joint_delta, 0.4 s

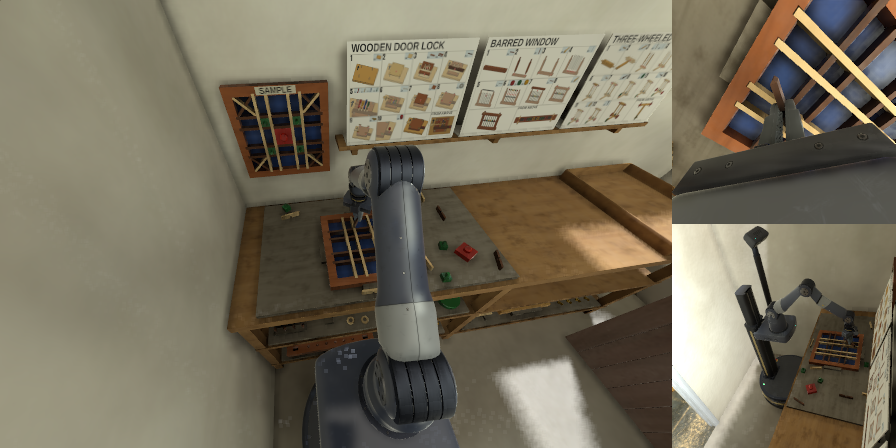R joints 3 57 64 -4 54 34, 640 -43 98, 8 -6 -100, -57 -82 1, 7. Torso joints 545. Base. Head -8 48. Camera 20 142 769, 66 -10 -74, -15 -99 0

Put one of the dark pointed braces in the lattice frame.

R409541447477516693493 B500500500
